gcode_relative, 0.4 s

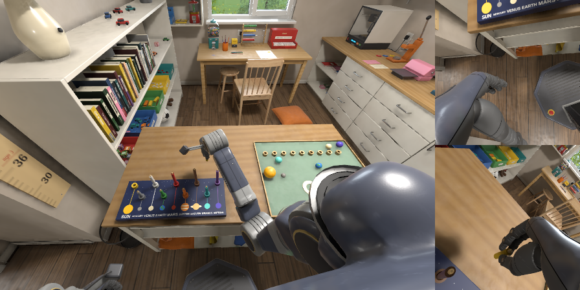R 534 -195 148, 1 -2 -100, 98 -18 1, 4, tips 15 37 124, 24 57 125, 6 56 125, -10 41 61, -21 40 55. L 187 214 136, -52 -9 -85, -84 -14 53, 96, tips 15 12 123, 21 -106 124, 4 -106 125, -13 -107 122, -28 -104 102. Base. Head -26 48. Camera 103 -35 729, 60 -30 -74, -45 -90 0

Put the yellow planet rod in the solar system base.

T1 G91 G1 X17.2 Y90.6 Z6.7 A-0.1 B0.1 C9.4 S0.0
T2 G91 G1 X0.1 Y0.3 Z-0.1
